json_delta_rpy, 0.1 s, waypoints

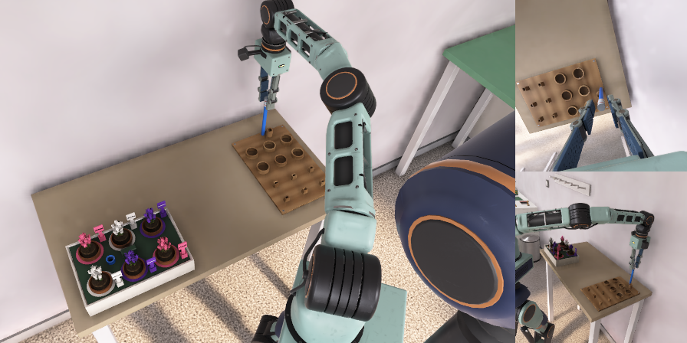R 312 -620 159, 0 0 -100, 72 -69 0, 31. Base. Camera 117 355 1018, 13 -63 -77, -96 -28 7

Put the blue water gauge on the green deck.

{"arm": {"position": {"x": 0.2, "y": 0.0, "z": 0.1}, "rotation": {"roll": 0.1, "pitch": 0.2, "yaw": 0.0}, "grip": 0.07}}
